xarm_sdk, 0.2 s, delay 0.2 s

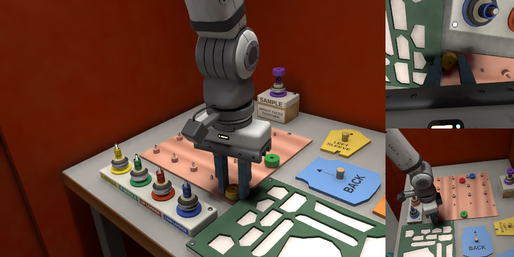R 470 -170 20, 0 0 -100, 33 95 0, 26. Base. Camera 7 -243 368, 86 25 -45, 23 -97 -9
arm.set_servo_cartesian([470.3, -170.4, 20.1, -179.9, 0.3, 160.9])
arm.set_gripper_position(203)
base.move(0.0, 0.0, 0.0)

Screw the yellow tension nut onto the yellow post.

arm.set_servo_cartesian([472.9, -158.9, 63.6, -180.2, 0.2, 165.7])
arm.set_gripper_position(125)
